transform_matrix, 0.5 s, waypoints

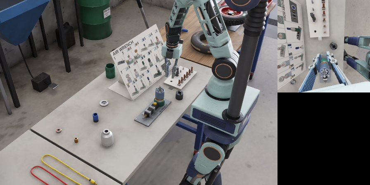R 360 -111 975, 0 0 -100, -98 -21 0, 23. Base. Camera -330 1188 2029, 44 -64 -63, -83 -56 -1
matrix: 0.208 -0.978 0.004 0.360 -0.978 -0.208 -0.003 -0.111 0.004 -0.004 -1.000 0.975; gripper: 0.023
base: 0.000 0.000 0.000

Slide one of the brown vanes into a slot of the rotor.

matrix: 0.873 -0.488 0.003 0.359 -0.488 -0.873 0.000 -0.164 0.002 -0.002 -1.000 0.959
